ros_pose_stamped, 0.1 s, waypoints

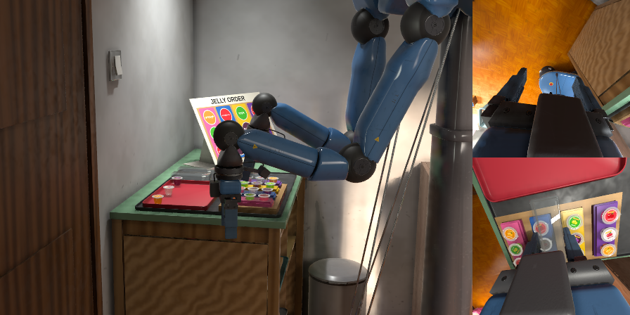R 454 -203 90, 23 -8 -97, -28 -96 1, 47. L 546 224 58, 0 0 -100, 0 -100 0, 94. Base. Camera 680 1712 524, -10 -98 -19, -99 10 1
right_pose: {position: {x: 0.4539, y: -0.2034, z: 0.0897}, orientation: {x: 0.983, y: -0.138, z: 0.121, w: 0.022}}
right_gripper: {position: 0.0469}
left_pose: {position: {x: 0.5456, y: 0.2243, z: 0.0576}, orientation: {x: -1.000, y: 0.000, z: 0.000, w: 0.000}}
left_gripper: {position: 0.0940}
base: {forward: 0.0000, left: 0.0000, turn_left: 0.000}

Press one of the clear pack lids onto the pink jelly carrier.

right_pose: {position: {x: 0.4517, y: -0.1156, z: 0.0859}, orientation: {x: 0.983, y: -0.137, z: 0.121, w: 0.016}}
right_gripper: {position: 0.0371}
left_pose: {position: {x: 0.5460, y: 0.2239, z: 0.0574}, orientation: {x: -1.000, y: 0.000, z: 0.000, w: 0.000}}
base: {forward: -0.0001, left: 0.0001, turn_left: 0.000}
